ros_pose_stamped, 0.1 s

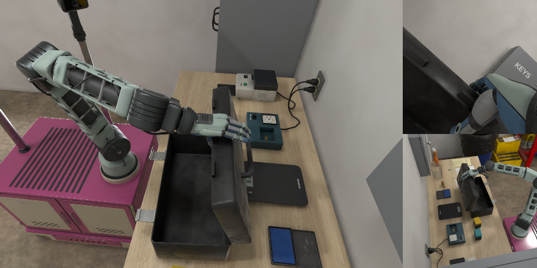R 762 -354 308, 54 3 -84, 84 5 54, 81, tips 13 -6 103, 18 88 105, 3 90 105, -11 90 102, -23 87 86. Camera 724 -790 772, -5 69 -72, 100 10 2
pose: {position: {x: 0.7622, y: -0.3543, z: 0.3083}, orientation: {x: 0.659, y: 0.698, z: 0.205, w: 0.191}}
gripper: {position: 0.0806}
thumb: {thumb_x: 0.0127, thumb_y: -0.0064, thumb_z: 0.1035}
index: {index_x: 0.0179, index_y: 0.0881, index_z: 0.1046}
middle: {middle_x: 0.0032, middle_y: 0.0897, middle_z: 0.1051}
ring: {ring_x: -0.0106, ring_y: 0.0904, ring_z: 0.1024}
little: {little_x: -0.0234, little_y: 0.0871, little_z: 0.0862}

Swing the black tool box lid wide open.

pose: {position: {x: 0.7798, y: -0.3527, z: 0.3082}, orientation: {x: 0.670, y: 0.704, z: 0.173, w: 0.159}}
thumb: {thumb_x: 0.0127, thumb_y: -0.0078, thumb_z: 0.1039}
index: {index_x: 0.0178, index_y: 0.0888, index_z: 0.1045}
middle: {middle_x: 0.0032, middle_y: 0.0898, middle_z: 0.1050}
ring: {ring_x: -0.0105, ring_y: 0.0900, ring_z: 0.1025}
little: {little_x: -0.0235, little_y: 0.0874, little_z: 0.0858}
